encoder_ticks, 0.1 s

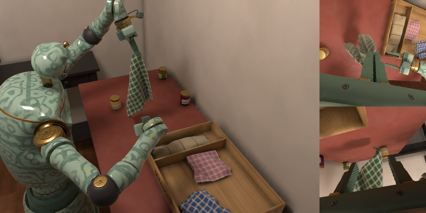R joints 113 70 -93 114 -61 68 103, 473 -176 145, -1 81 -59, -100 -1 0, 60. L joints 138 9 -64 67 155 -141 -56, 519 13 406, 30 -22 -93, -1 -97 23, 2. Torso joints 197. Base. Camera 239 -1020 906, 28 75 -60, 93 -35 -1
3337,2841,985,3346,1357,2820,3222,60,3617,2146,1314,2806,3809,439,1407,2,197,0,0,2048

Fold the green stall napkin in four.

3337,2841,985,3345,1357,2820,3222,60,3619,2146,1314,2805,3808,438,1406,1,197,0,0,2048
